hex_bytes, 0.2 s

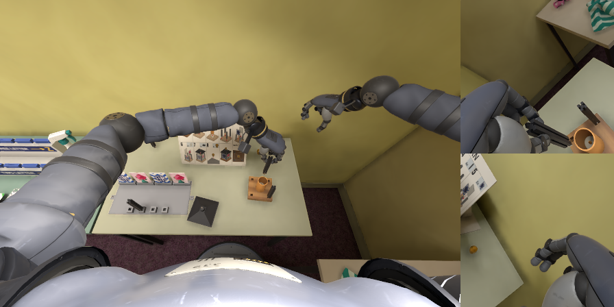R 299 467 444, 0 100 0, -47 0 88, 55, tips 15 12 124, 24 82 126, 7 82 125, -10 40 66, -21 39 59. L 140 539 324, 1 100 -1, -98 1 22, 2, tips 15 -36 124, 16 -60 125, 7 -45 62, -10 -43 56, -22 -42 51. Base. Camera 758, 0 84 55, 100 0 0

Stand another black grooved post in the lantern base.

8008008008008008006CF8008008008008008008008008008008008008008008007746B895D7FA7FB708FFF800800800800800800800800800800800800800800800800800800
